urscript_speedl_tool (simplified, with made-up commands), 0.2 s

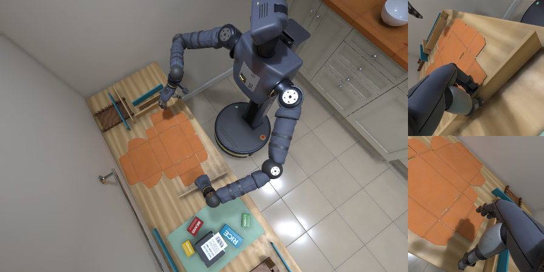R -243 1034 552, 7 100 5, -81 9 -57, 96, tips 15 -12 123, 21 106 124, 4 106 125, -13 107 122, -28 104 102. L -58 1158 87, -18 98 -8, 32 -2 -95, 3, tips 15 -36 124, 20 -55 126, 4 -54 125, -13 -51 122, -28 -51 109. Base. Camera 1995, -5 95 31, 100 5 0

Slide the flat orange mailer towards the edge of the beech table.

right: speedl(in_tool([0.000, 0.000, 0.000, 0.00, 0.00, 0.00]), a=5)
right: rq_move(0)
right: set_thumb([0.000, 0.000, 0.000])
right: set_index([0.000, 0.000, 0.000])
right: set_middle([0.000, 0.000, 0.000])
right: set_ring([0.000, 0.000, 0.000])
right: set_little([0.000, 0.000, 0.000])
left: speedl(in_tool([0.001, 0.000, 0.005, 0.00, 0.00, 0.00]), a=5)
left: rq_move(255)
left: set_thumb([0.002, 0.067, 0.023])
left: set_index([0.001, -0.048, 0.018])
left: set_middle([-0.001, -0.009, 0.004])
left: set_ring([-0.004, -0.014, 0.006])
left: set_little([0.000, 0.000, 0.000])
set_base([0.000, 0.000, 0.00])
